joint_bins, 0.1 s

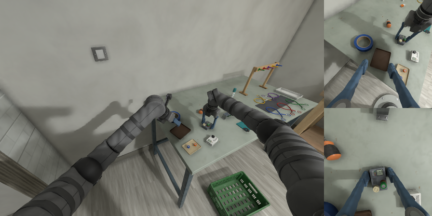R joints 66 43 -68 54 -144 98 40, 653 -473 18, 6 -11 -99, -87 -50 1, 58. L joints 54 -3 -53 81 64 -92 38, 612 -188 141, 39 -48 -79, -77 -64 1, 64. Camera 105 -18 641, 78 -16 -60, -20 -98 0

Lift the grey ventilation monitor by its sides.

128 128 128 128 128 128 128 37 128 128 128 128 128 128 128 132
